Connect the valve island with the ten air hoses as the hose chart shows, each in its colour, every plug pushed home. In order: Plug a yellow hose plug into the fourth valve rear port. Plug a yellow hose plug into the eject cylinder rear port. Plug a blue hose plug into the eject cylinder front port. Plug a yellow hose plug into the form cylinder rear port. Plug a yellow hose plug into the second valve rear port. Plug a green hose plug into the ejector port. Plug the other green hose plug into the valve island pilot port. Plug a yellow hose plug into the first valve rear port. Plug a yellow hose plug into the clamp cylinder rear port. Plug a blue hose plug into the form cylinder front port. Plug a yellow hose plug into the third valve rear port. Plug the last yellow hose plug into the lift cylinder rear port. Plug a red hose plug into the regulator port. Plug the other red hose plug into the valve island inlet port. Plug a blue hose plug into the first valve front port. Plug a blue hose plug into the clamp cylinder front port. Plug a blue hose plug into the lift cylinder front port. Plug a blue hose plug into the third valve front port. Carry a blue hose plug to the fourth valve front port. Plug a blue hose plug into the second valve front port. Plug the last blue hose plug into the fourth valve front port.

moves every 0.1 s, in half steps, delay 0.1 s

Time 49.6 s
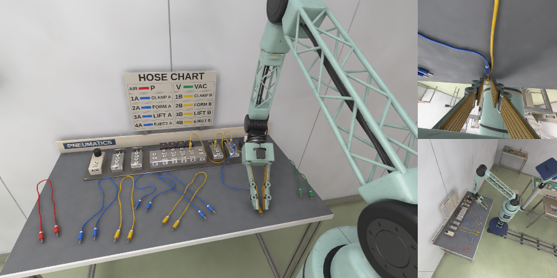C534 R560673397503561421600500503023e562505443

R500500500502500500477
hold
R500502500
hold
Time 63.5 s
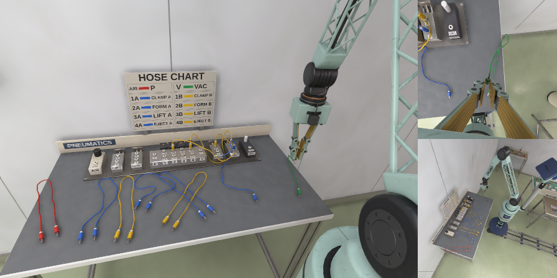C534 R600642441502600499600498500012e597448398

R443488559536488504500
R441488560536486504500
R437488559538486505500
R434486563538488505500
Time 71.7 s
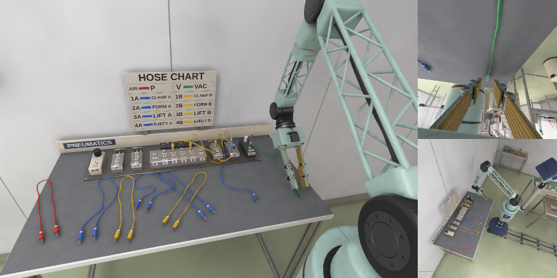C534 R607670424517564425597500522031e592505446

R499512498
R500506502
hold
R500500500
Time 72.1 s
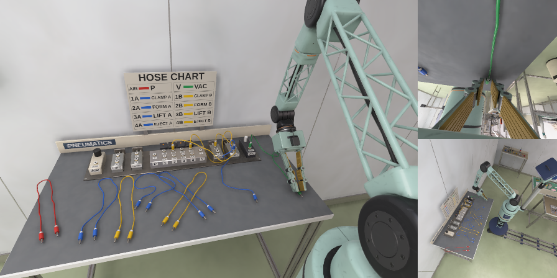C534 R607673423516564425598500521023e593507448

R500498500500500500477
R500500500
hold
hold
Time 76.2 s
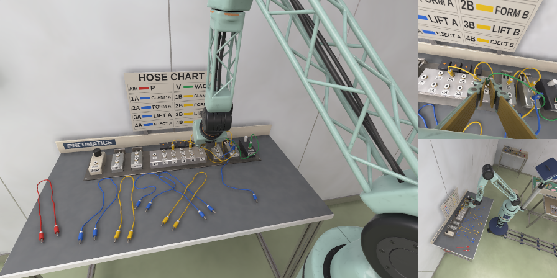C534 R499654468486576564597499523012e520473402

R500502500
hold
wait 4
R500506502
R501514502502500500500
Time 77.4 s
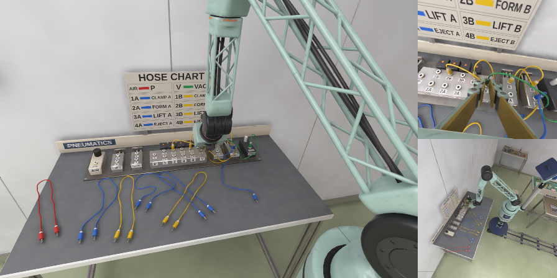C534 R500658468486575564597499523012e518477404

hold
R500510500
R500518500
R500522500
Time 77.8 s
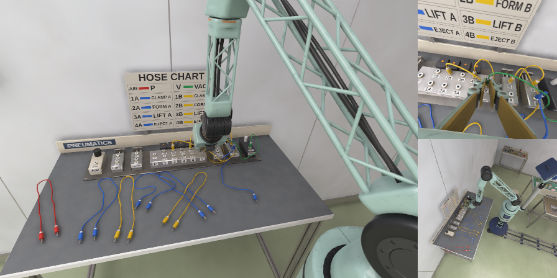C534 R499658468486575564597499523012e518477405

R500520498
R500520500
R500512500
R500504500
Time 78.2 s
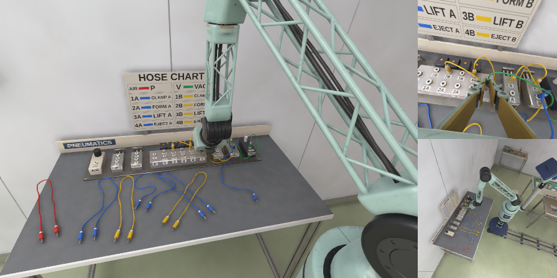C534 R499661468485574566597499523012e516480407

R500498500
hold
hold
R500498500502500500514
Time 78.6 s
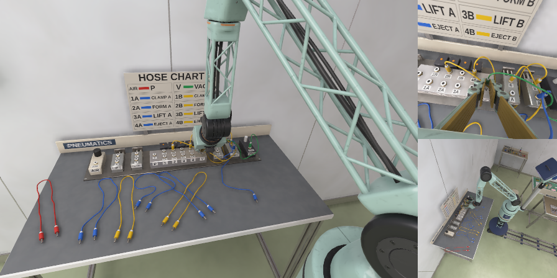C534 R499661468486576564597499523012e517479406

R500498500500500500510
hold
hold
R500500500
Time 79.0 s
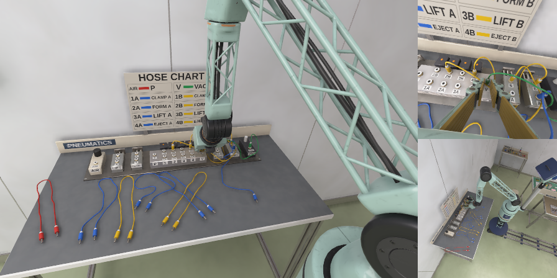C534 R499660468485575564597499523025e517479406

hold
hold
hold
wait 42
R502490492498500500500
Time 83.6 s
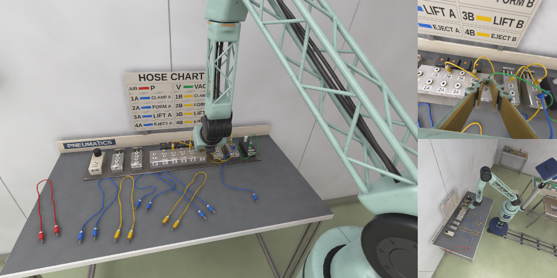C534 R499660468485575564597499523022e517479406

R505474479
R507450469493502503500
R506428466486508507500
R505412468481512510500
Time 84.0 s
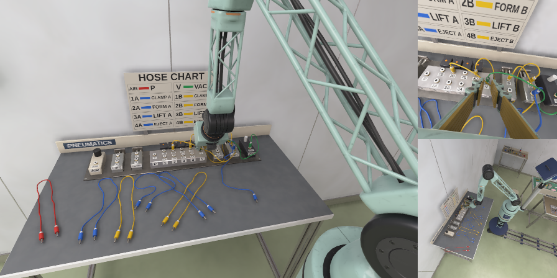C534 R501653463485577562598502522022e520473401

R502402474481512512500
R494410472479510511500
R475434451475504511500
R455464430469502509500
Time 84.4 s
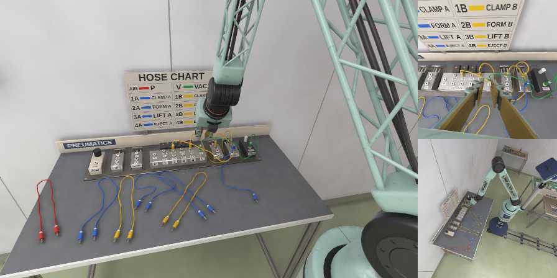C534 R500633456483584552598512513022e534452385

R443496419466500504500
R441518418465496502523
R443524427465496502500
R448520432467498502500
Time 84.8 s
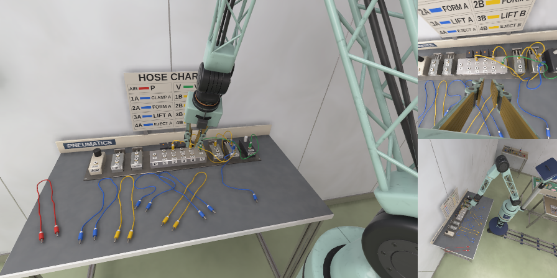C534 R489634438481593532598517510022e534446376

R441514429465496502500
R432516422461496499500
R433520418459496499500
R437524417459496499500
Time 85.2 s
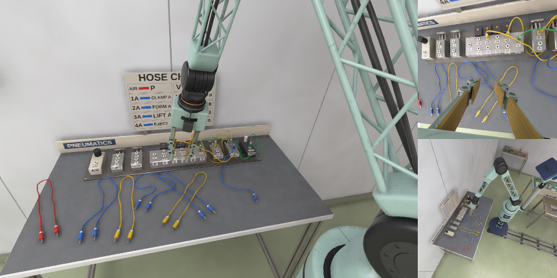C534 R477638422482598508598518506045e528449376

R439524420459496501500
R441524420457494500500
R441524420457494498500
R443524421460496497500
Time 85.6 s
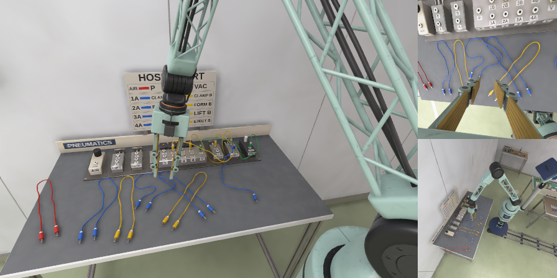C534 R464644404486597479599515504045e517457379

R443524421460494497500
R443526421458494496500
R444528425458494494500
R446530426461494493500
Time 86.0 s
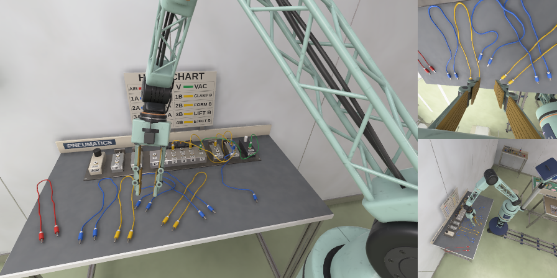C534 R452649386494588453599510505045e504470384

R452540433461496493500
R458552441461496493500
R472554461465498492500
R485548478473502494500
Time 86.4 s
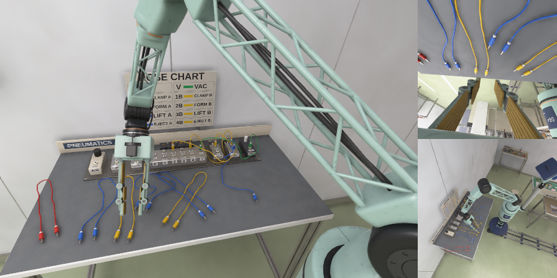C534 R443658373504574432600502508045e487491390

R496536491482504498500
R499524498488504499500
R500512500
R500504502498502501500
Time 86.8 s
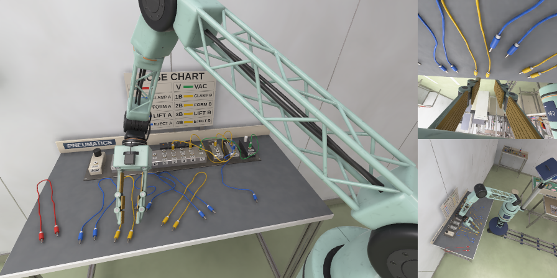C534 R441665371506565424600499507045e481507396

hold
hold
R501516486500506500478
R504530474500512500500
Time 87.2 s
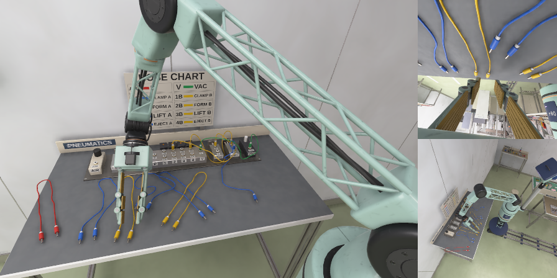C534 R441665371505564424600500506045e481508397

R502536476500510502500
R501530486500508502500
R499522494502504500500
R500512498
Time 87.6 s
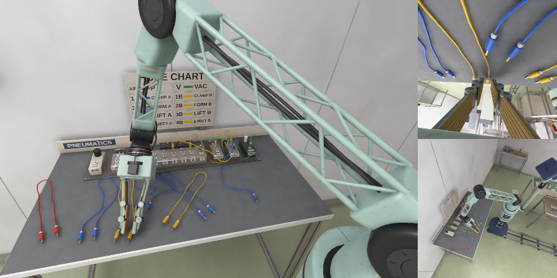C534 R442672366499564423600500499023e480511398

hold
hold
R502500500500500500477
R500502500
R500502500
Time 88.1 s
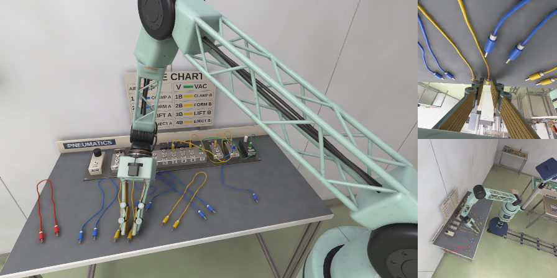C534 R442673366499564423600500499023e480512399

hold
hold
hold
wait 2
R500482500505500503500
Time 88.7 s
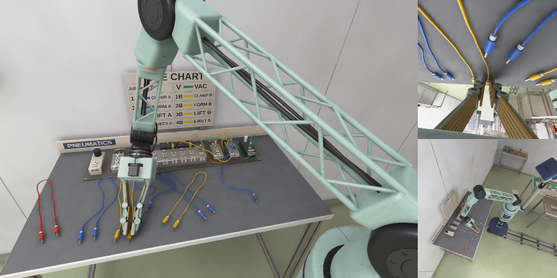C534 R442673366499564423600500499012e480512399

R500460502513500507500
R501438506522500509500
R502428511530498513500
R503426521532498514500
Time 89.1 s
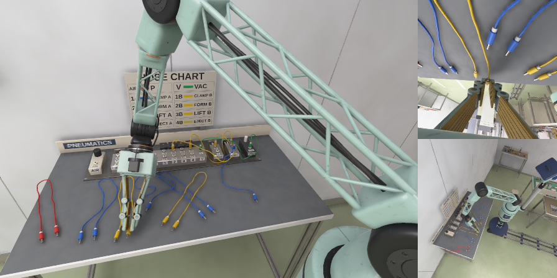C534 R442666367495571429600506499012e484499394

R505430532534500514500
R506438545534500512500
R508444555535502510500
R509456568535502510500
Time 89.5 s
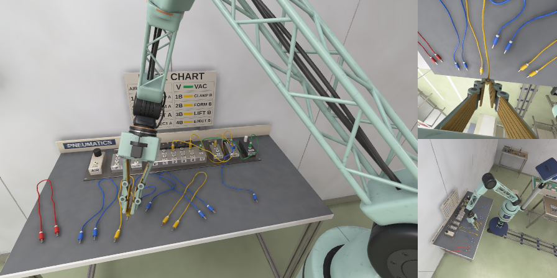C534 R443651374485585449598518501012e497474382

R510468578535504510500
R510478587535504508500
R512484589537504507500
R511488591538506505500
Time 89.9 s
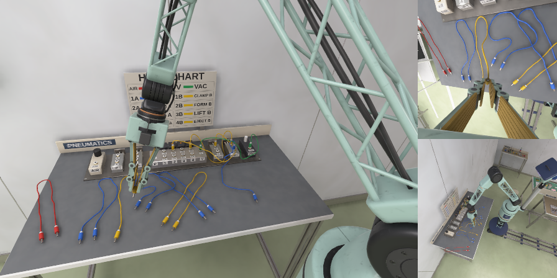C534 R445643390476593471596526504012e508461376

R513488593540506503500
R512488597541504501500
R514488596541504501500
R514490596541504499500
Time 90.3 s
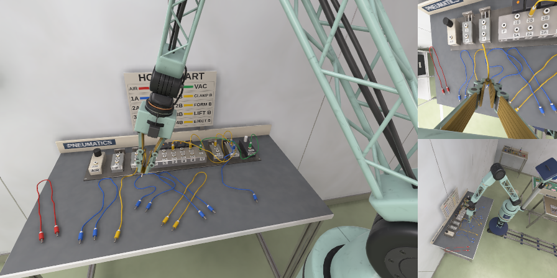C534 R448640411471596497595529509012e514456374

R514490598540504497500
R513492591538504497500
R512494587538504497500
R512496589538504497500
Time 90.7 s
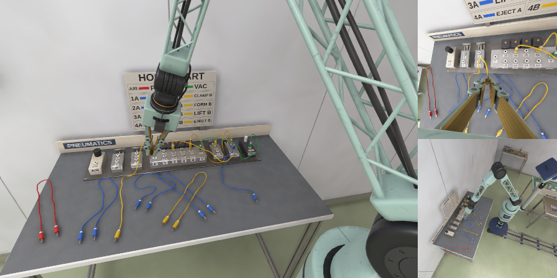C534 R451637432471593522596526515012e516455374

R517504594539504493500
R514518598539504491500
R513540591538504486500
R508558572535502484500
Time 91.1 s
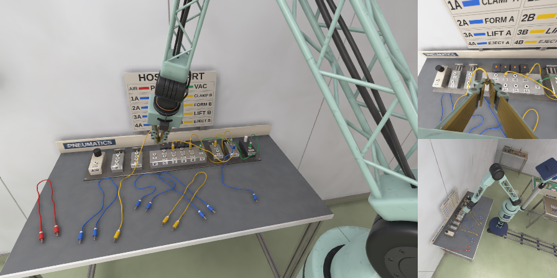C534 R454637452475586545597518519012e512459378

R504572544531498483500
R501564521524498487500
R498546508514498491500
R500528500
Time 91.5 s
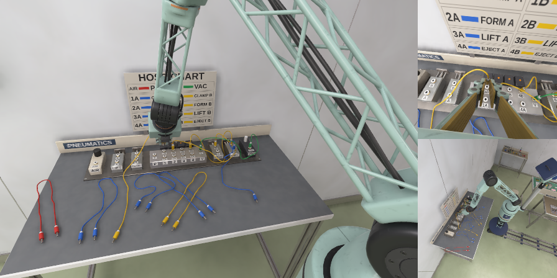C534 R455650464483577562597503523012e500474384

R498516500
R500510500500500498500
R500504500
hold
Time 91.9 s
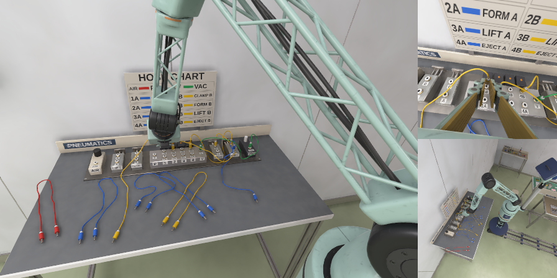C534 R455654464485575564597500523012e496478385

hold
R498508500498500500500
R498516500
R500522500
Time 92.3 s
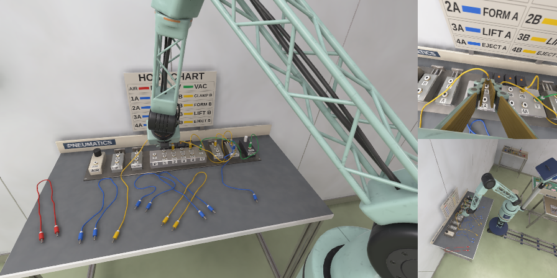C534 R455654464485576564597500523012e495478386

R500520500500500502500
R500510500
hold
hold
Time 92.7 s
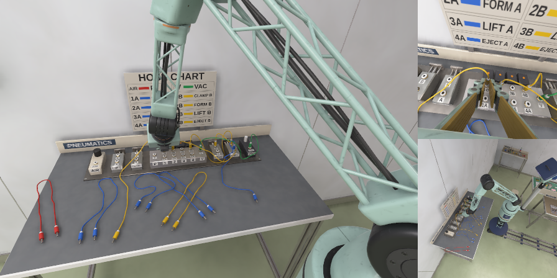C534 R455658464485576564597501523012e494481387

R500510500
R500518500
R500522500
R500522498
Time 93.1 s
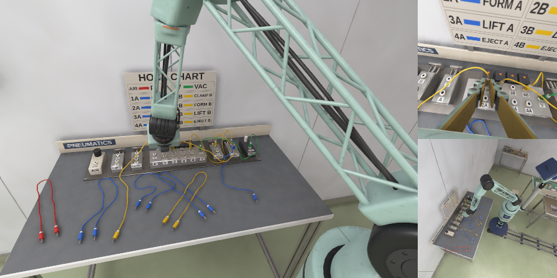C534 R455659464485576563597501523012e493482388

hold
hold
R500504500
R500498500
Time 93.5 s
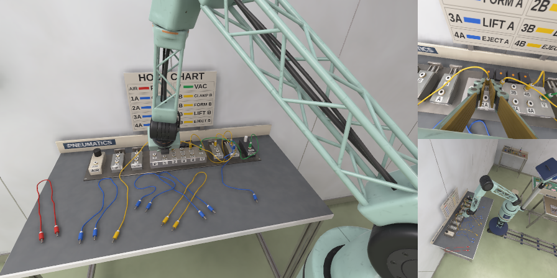C534 R455661464484575564597501523012e492484388

hold
hold
R500498500500500500514
R500498500500502498510
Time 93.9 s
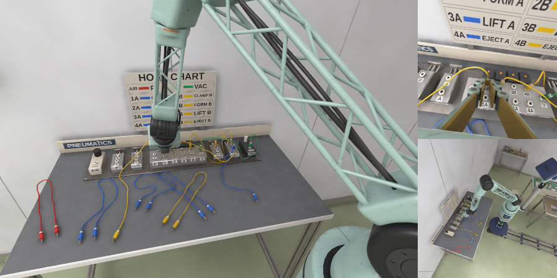C534 R455661464484576563597501523012e493483388

hold
R500498498500500500500
R500500500
hold
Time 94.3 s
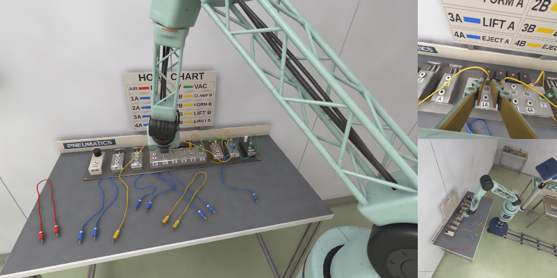C534 R455660464485576563597500523022e493483388

R502492492
R505472479496500501500
R508446467488502507500
R508424467480506516500
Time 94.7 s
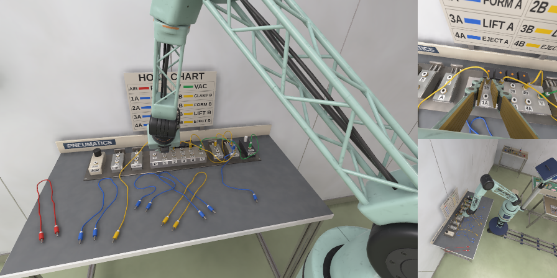C534 R455658462485577562597501523022e494480386

R507408469473508520500
R502398474468508521500
R496410464467508519500
R487442443465502516500
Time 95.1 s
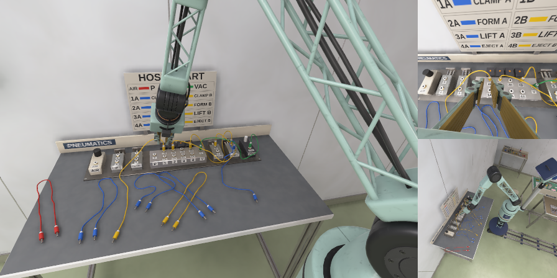C534 R456639455477583550597517516022e511461379

R476474427464498512500
R476502420462498505500
R470518417460498505523
R467526414458496503500
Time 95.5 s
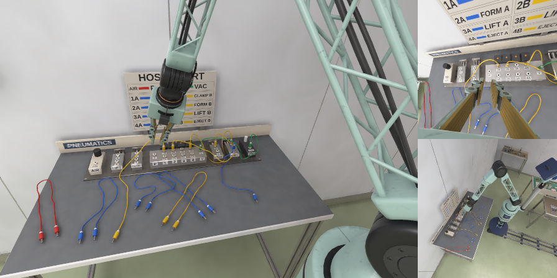C534 R453632440471591529596528508022e519453374

R465524412458494503500
R469526413457494500500
R469526415457496500500
R471528413455496498500
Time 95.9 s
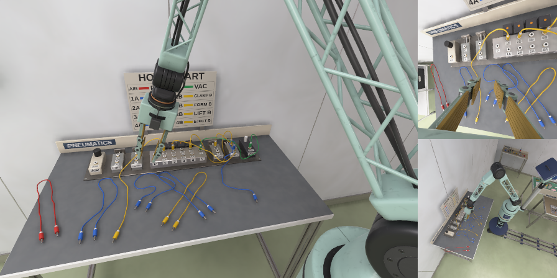C534 R447638421471596502596529502045e515456376

R471528413456494496500
R473528415458494496500
R471528415458494494500
R471528415459492492500
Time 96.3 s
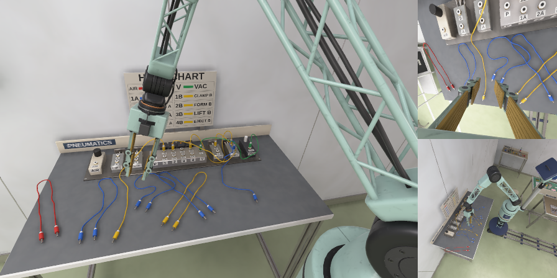C534 R441644402475593474597524496045e507465381

R472528417459492492500
R474528418459492490500
R475534422460492488500
R477548431460492486500
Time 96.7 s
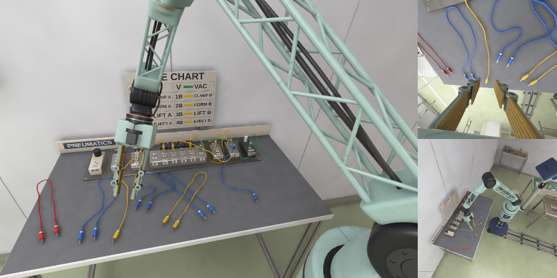C534 R435649384485584448599515496045e495479386

R482554444462494487500
R488552464467496490500
R494544480475498492500
R499532494484500496500
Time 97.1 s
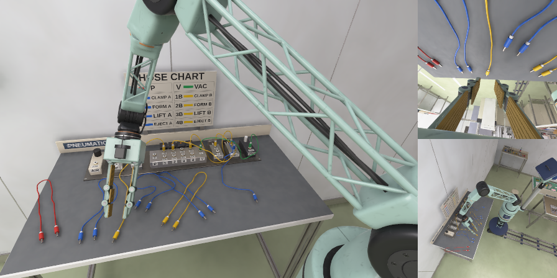C534 R431660372498570429600503499045e482501392

R500520498492502498500
R500508500496502501500
hold
R500500500
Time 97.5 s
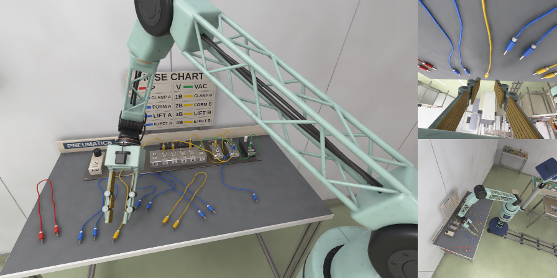C534 R431665371500564423600500499045e479510396

hold
R499502498500502500478
R498508491500504500500
R498514483500508498500
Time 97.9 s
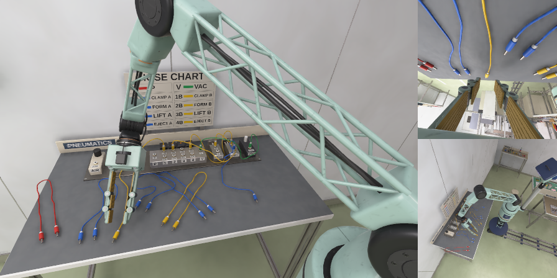C534 R431665371499564423600500499044e479510396

R497522477500514498500
R497528477502516500500
R499526485
R499518494
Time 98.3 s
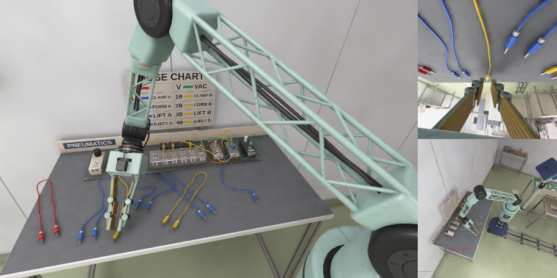C534 R431669366493564424600500490023e478510396

R499514498
R500510500
R500506500500502500500
hold
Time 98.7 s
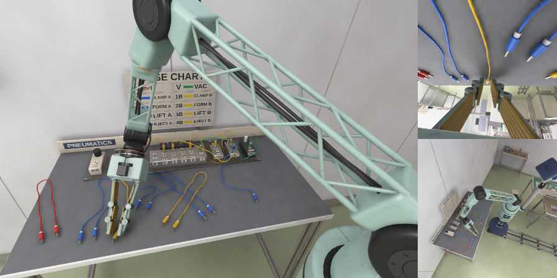C534 R430673365492565424599500489023e478512396

R500500500500500500500
R500500500500500500477
hold
hold
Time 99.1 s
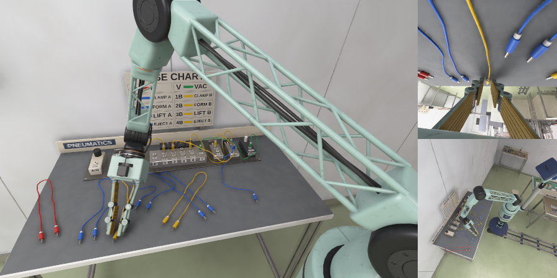C534 R430673365491564424599500488023e478513397

hold
hold
hold
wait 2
R500482500505500503500
